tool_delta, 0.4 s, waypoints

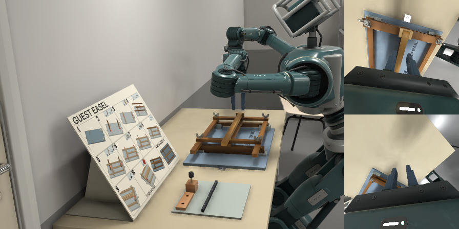R 278 348 1901, 0 100 1, 85 -1 53, 24. L 250 422 1647, 0 100 0, 95 0 -30, 27. Base. Camera 1323, -2 26 97, 100 6 0

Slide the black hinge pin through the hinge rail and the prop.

R500500500 L500499480500500500500 B500500500
